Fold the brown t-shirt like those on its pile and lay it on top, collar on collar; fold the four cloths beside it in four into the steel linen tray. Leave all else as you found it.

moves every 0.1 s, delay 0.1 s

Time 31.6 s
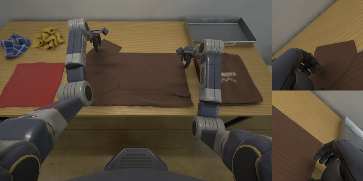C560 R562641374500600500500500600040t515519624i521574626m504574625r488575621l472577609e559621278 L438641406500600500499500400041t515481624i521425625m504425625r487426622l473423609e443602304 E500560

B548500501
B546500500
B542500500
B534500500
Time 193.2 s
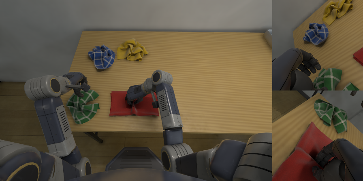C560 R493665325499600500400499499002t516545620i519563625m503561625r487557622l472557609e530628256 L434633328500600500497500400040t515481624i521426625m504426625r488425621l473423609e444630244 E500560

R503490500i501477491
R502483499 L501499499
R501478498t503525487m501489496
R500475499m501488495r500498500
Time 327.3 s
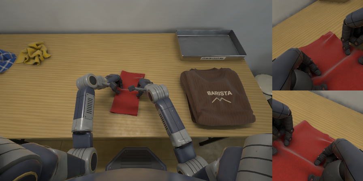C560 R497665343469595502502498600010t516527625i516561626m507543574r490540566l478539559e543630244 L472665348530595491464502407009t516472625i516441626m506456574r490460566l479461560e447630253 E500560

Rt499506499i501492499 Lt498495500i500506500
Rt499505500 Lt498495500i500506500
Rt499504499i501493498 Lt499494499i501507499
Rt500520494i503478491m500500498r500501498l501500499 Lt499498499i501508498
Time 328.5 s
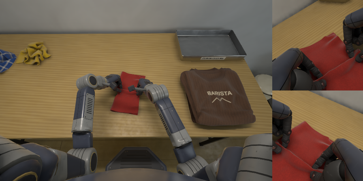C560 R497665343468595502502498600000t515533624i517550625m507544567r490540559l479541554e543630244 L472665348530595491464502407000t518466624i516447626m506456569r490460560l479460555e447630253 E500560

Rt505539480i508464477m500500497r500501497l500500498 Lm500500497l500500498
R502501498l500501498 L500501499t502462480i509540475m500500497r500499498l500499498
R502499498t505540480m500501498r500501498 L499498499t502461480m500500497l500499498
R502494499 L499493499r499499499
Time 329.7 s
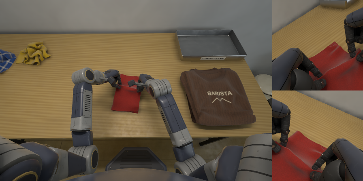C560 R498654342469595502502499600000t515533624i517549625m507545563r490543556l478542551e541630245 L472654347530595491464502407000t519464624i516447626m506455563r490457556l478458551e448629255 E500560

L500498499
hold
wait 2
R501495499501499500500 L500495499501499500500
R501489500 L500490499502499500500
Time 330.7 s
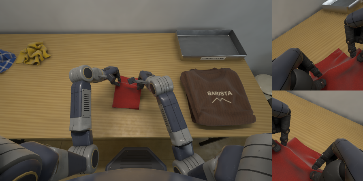C560 R498646343470595505500495600000t515533624i517549625m507545563r490543556l478542551e539630247 L472646348530595495466506406000t519464624i516447626m506455563r490457556l478458551e449629256 E500560

R504473503506498499500e490499504 L502473502506498499500
R504473504508497499500e492499503 L503473501508497499500
R505474504509496498500 L504474501509496499500
R507475505509496498500 L505475502509496499500
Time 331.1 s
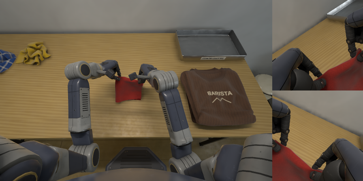C560 R500635345470595513496485599000t515533624i517550625m507545563r490543556l478542551e536630248 L473634349532595505469516406000t518464624i516446626m506455563r490457556l478458551e449629256 E500560

R506477506509497499500 L505477503509497499500
R506480507509497500500 L505480503508497499500
R505484505507497500500 L504485502507497500500
R504488503505498499500 L503489501505498500500
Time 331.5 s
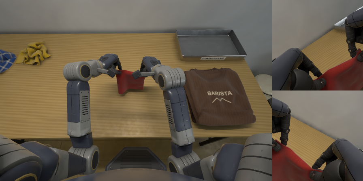C560 R502625349471593524491473596000t515533624i517550625m507545563r490543556l478542551e536629249 L476625351532593519475528407000t518463624i516446626m506455563r490457556l478458551e449630255 E500560

R503494501 L501494500
R501498500
hold
hold
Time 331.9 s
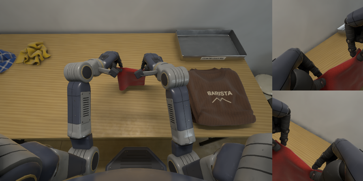C560 R503623350471592526490470595000t515533624i517550625m507545563r490543556l478542551e535629250 L476623352532592522475530408000t518463624i516446626m506455563r490457556l478458551e449630255 E500560

hold
hold
hold
hold
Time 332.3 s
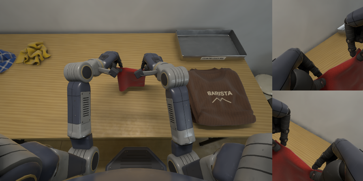C560 R503623350471592526490470595000t515533624i517550625m507545563r490543556l478542551e535629250 L476623352532592522475530408000t518463624i516446626m506455563r490457556l478458551e449630255 E500560

R502494502501500500500 L501493502502499500500
R503487506503499500500 L502487506503499500500
R504480511504498500500 L503480509504499500500
R505475515505498500500 L504475512505498500500
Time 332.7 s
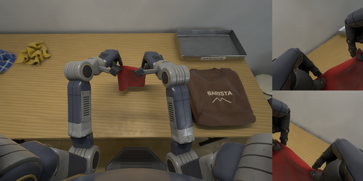C560 R504620352471591528489467594000t515533624i517550625m507545563r490543556l478542551e532628253 L477620354532591525476533409000t518463624i516446626m506455563r490457556l478458551e450629258 E500560

R506470517506498500500 L505470515506497500500e514494520
R507467518507497500500 L506467516507497500500
R507468518507497500500 L506469515507498500500
R506472516506498499500 L505472513506498500500
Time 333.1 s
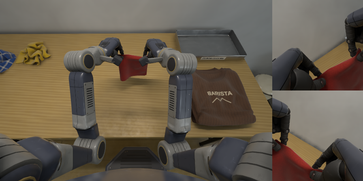C560 R506607360470589535485459590000t515534624i517550625m507545563r490543556l478542551e525624264 L479607361531589534480541411000t518462624i516445626m506455563r490457556l478458551e456626267 E500560

R504478512504498499500 L503478510504498499500
R503484508503499500500 L502484506503498499500
R502491503 L501491503502499500500
R501497499501500500500
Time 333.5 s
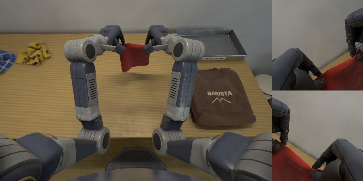C560 R508598365469587539483455588000t516534624i517550625m507545563r490543556l478542551e522621270 L481598365531587539482546413000t518462624i516445626m506455563r490457556l478458551e458624271 E500560

hold
R500499499
hold
B501495500
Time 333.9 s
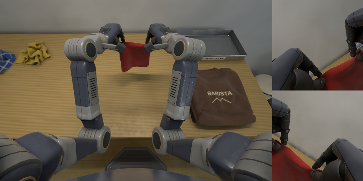C560 R508598365469587539483454587000t516534624i517550625m507545563r490543556l478542551e522622270 L481598366531586540482546413000t518462624i516445626m506455563r490457556l478458551e458624272 E500560

B502486500
B503476500
B503467500
B504459500
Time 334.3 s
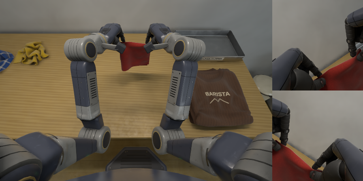C560 R508598366470587539483454587000t516534624i517550625m507545563r490543556l478542551e526622270 L481598366531586540482546413000t518462624i516445626m506455563r490457556l478458551e462624272 E500560

B506451500
B507445499
B507440499
B507436500
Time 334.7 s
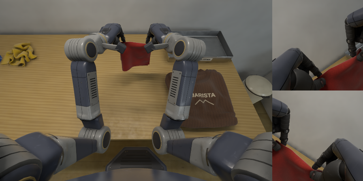C560 R508598366470587539483454587000t516534624i517550625m507545563r490543556l478542551e526622270 L481598366531586540482546413000t518462624i516445626m506455563r490457556l478458551e462624272 E500560

R502499498 L501499498 B508434500
B508433500
B507433499
B507436500
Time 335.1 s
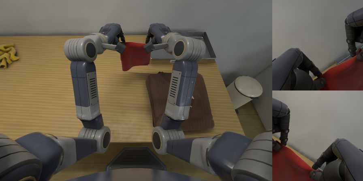C560 R508598365469587539483454587000t516534624i517550625m507545563r490543556l478542551e526622270 L481598365531586540482546413000t518462624i516445626m506455563r490457556l478458551e462624272 E500560

B507440500
B507445500
B506450499
B505458499
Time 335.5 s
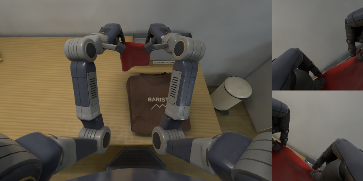C560 R508598365469587539483454587000t516534624i517550625m507545563r490543556l478542551e524622270 L480598365531587540482546413000t518462624i516445626m506455563r490457556l478458551e460624272 E500560

B504466500
B503476500
B501485500
hold
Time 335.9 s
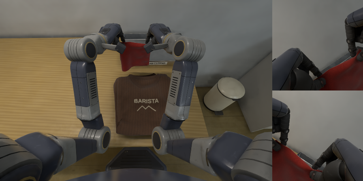C560 R507598365469587539483454587000t516534624i517550625m507545563r490543556l478542551e521622270 L480598365530587540482546413000t518462624i516445626m506455563r490457556l478458551e457624271 E500560

hold
hold
hold
hold
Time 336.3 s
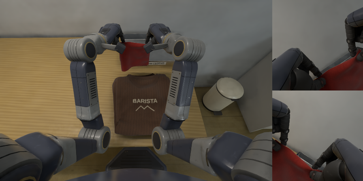C560 R508598365470587539483454587000t516534624i517550625m507545563r490543556l478542551e523622270 L481598366531586540482546413000t518462624i516445626m506455563r490457556l478458551e459624271 E500560

hold
hold
hold
hold
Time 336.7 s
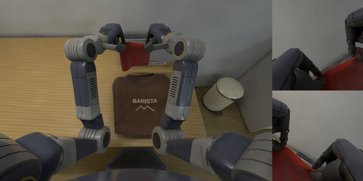C560 R508598365469587539483454587000t516534624i517550625m507545563r490543556l478542551e522622270 L481598365531586540482546413000t518462624i516445626m506455563r490457556l478458551e458624271 E500560

R500499499 L500499499
Re498502504 Le502502505
Re496504508 Le503505508
R500498499e494506511 L500498499e505507511
